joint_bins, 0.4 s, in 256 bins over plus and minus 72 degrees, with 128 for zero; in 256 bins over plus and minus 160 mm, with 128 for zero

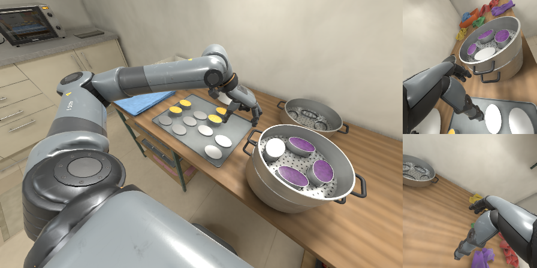R joints 80 138 -63 116 -76 71 -152, 399 -442 309, 1 0 -100, 90 -43 1, 96, tips 17 -13 122, 29 106 123, 6 107 125, -18 107 121. L joints 58 75 -44 128 96 -61 -1, 498 93 164, 0 -1 -100, -41 91 -2, 88, tips 16 5 124, 28 -99 125, 6 -99 125, -13 -40 67. Torso joints 571. Base. Camera 118 38 503, 57 32 -76, 49 -87 0

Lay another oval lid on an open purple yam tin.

128 128 128 128 128 128 128 255 128 128 128 128 128 128 128 128 128 128 128 128 117 135 134 127 151 125 85 232 128 128 128 128 128 128 128 128 128 128 128 128 128 128 128 128
